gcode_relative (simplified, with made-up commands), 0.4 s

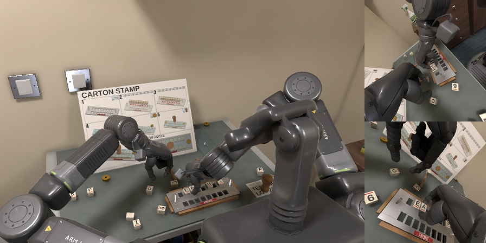R 421 12 38, 4 -1 -100, 100 -1 4, 9, tips 15 29 124, 16 62 126, 6 45 63, -10 42 56, -22 41 51. L 443 120 109, 1 -1 -100, -7 100 -1, 13, tips 15 -27 124, 15 -67 126, 6 -43 74, -10 -41 65, -22 -39 59. Base. Camera -206 332 723, 78 -34 -52, -38 -92 4

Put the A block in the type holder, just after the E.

T1 G91 G1 X0.0 Y0.0 Z0.0 A0.0 B0.0 C0.0 S10.7
T1 M100 (thumb) -1.1 -13.2 4.0
T1 M100 (index) -1.3 13.3 4.2
T2 G91 G1 X0.0 Y0.0 Z0.0 A0.0 B0.0 C0.0 S18.3
T2 M100 (thumb) 0.1 4.1 0.0
T2 M100 (index) -0.3 -3.8 0.1
